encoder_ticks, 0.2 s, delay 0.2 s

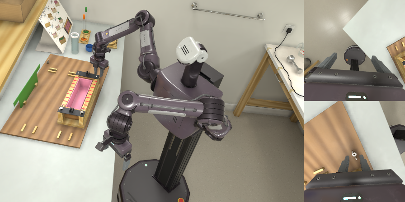R joints 46 136 -93 103 -47 21 47, 70 -645 59, 0 0 -100, -32 95 0, 32. L joints 143 6 -127 79 -74 57 153, 509 53 328, 0 0 -100, 0 -100 0, 110. Torso joints 730. Base. Camera 969 508 1280, -58 -44 -69, -71 68 17
2568,3593,987,3224,1509,2292,2577,32,3677,2112,598,2949,1204,2697,3793,110,730,0,0,2048

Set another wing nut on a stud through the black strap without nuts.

2583,3558,945,3209,1540,2268,2583,32,3677,2112,598,2949,1204,2697,3793,110,730,0,0,2048
